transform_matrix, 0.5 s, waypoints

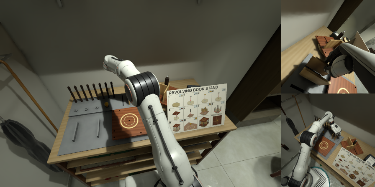R 730 52 958, 0 -2 -100, 0 -100 2, 1, tips 21 56 176, 33 78 178, 6 78 178, -14 58 81, -31 59 73. Base. Camera 25 141 1568, 72 -14 -67, -19 -98 0
matrix: 1.000 0.004 -0.002 0.730 0.004 -1.000 -0.019 0.052 -0.002 0.019 -1.000 0.958; gripper: 0.001; thumb: 0.021 0.056 0.176; index: 0.033 0.078 0.178; middle: 0.006 0.078 0.178; ring: -0.014 0.058 0.081; little: -0.031 0.059 0.073
base: 0.000 0.000 0.000

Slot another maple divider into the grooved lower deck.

matrix: 0.959 0.282 -0.030 0.740 0.282 -0.959 -0.014 0.014 -0.033 0.005 -0.999 1.058; gripper: 0.000; thumb: 0.026 0.095 0.158; index: 0.029 0.058 0.169; middle: 0.007 0.059 0.168; ring: -0.014 0.060 0.079; little: -0.031 0.060 0.073
